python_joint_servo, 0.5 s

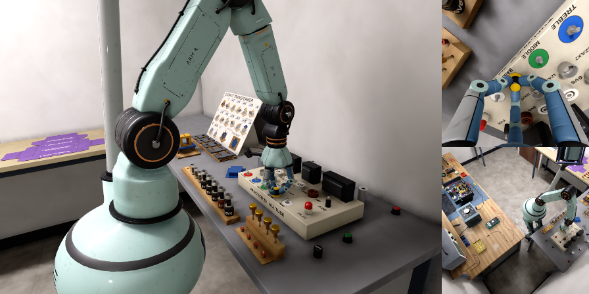R joints -6 23 129 -2 21 -5, 357 41 74, 0 0 -100, 98 22 0, 14, tips 0 -14 146, 13 7 145, -14 8 145. Torso joints 285. Base. Camera -104 -574 493, 39 86 -33, 90 -43 -5
arm.servo_j([-0.108, 0.404, 2.245, -0.039, 0.362, -0.079])
arm.gripper.move(0.014)
arm.move_thumb(0.000, -0.014, 0.146)
arm.move_index(0.013, 0.007, 0.145)
arm.move_middle(-0.014, 0.008, 0.145)
torso.move(0.285)
base.move(0.000, 0.000, 0.000)

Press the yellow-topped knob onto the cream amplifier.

arm.servo_j([-0.110, 0.422, 2.243, -0.042, 0.348, -0.074])
arm.gripper.move(0.020)
arm.move_thumb(0.000, 0.014, 0.128)
arm.move_index(-0.017, -0.011, 0.119)
arm.move_middle(0.018, -0.011, 0.120)
